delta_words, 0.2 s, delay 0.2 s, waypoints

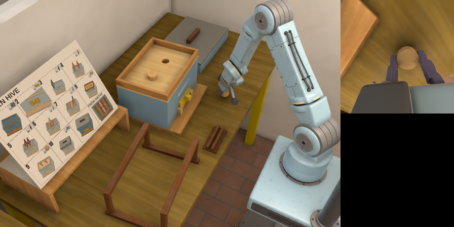R 227 1092 1186, -16 94 29, 87 -1 50, 38. Camera 1125, 0 72 70, 100 0 0

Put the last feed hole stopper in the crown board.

R left 10 up 70 tipleft 1 close 2
